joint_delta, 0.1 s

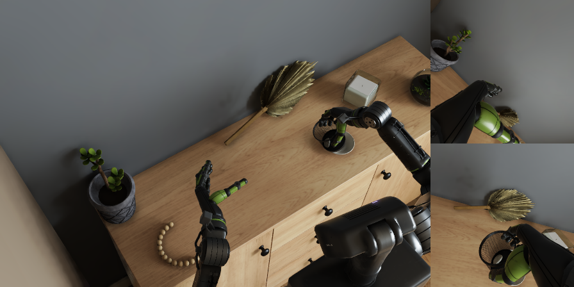R joints 21 51 -1 107 54 -80 35, 500 -359 940, 5 32 -95, 97 -22 -3, 72, tips 15 5 125, 21 92 125, 4 93 125, -13 88 122, -27 85 110. L joints 25 26 -11 144 33 -68 116, 440 81 1163, 37 -93 3, -91 -36 18, 96, tips 15 12 123, 21 -106 124, 4 -106 125, -13 -107 122, -28 -104 102. Torso joints 411. Camera -197 469 2373, 50 -28 -82, -53 -85 -3

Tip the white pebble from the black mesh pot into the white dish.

R546529454479486465454485t502540493i499476499m500486499r501495500l499503499
